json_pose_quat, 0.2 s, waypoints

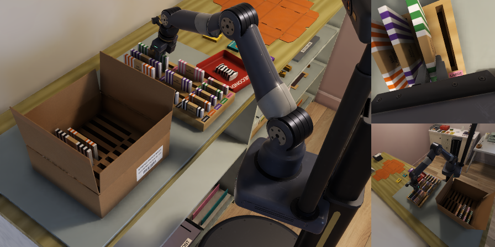R 637 -280 98, 26 -7 -96, -25 -97 0, 14. Base. Camera 66 1012 1121, 23 -68 -70, -93 -37 6
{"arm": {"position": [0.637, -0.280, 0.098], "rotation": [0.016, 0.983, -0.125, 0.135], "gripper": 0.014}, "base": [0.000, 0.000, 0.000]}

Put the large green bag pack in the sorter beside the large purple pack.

{"arm": {"position": [0.637, -0.279, 0.092], "rotation": [0.016, 0.983, -0.125, 0.134], "gripper": 0.010}}
